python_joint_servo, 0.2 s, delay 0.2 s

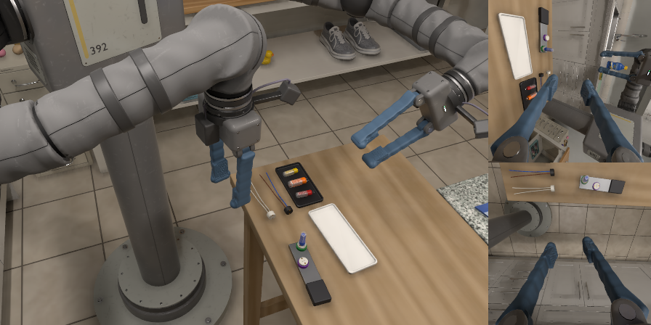R joints 88 19 -75 97 -139 133 -55, 497 -28 196, -1 0 -100, 99 -12 0, 48. L joints 78 46 -76 63 -77 112 -43, 578 217 193, -26 -83 -50, -26 -44 86, 44. Camera 869 -301 695, -56 45 -70, 63 78 0
right.servo_j([1.535, 0.336, -1.305, 1.686, -2.421, 2.314, -0.958])
right.gripper.move(0.048)
left.servo_j([1.362, 0.800, -1.319, 1.093, -1.341, 1.960, -0.751])
left.gripper.move(0.044)

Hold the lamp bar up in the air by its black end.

right.servo_j([1.502, 0.283, -1.326, 1.560, -2.451, 2.252, -0.652])
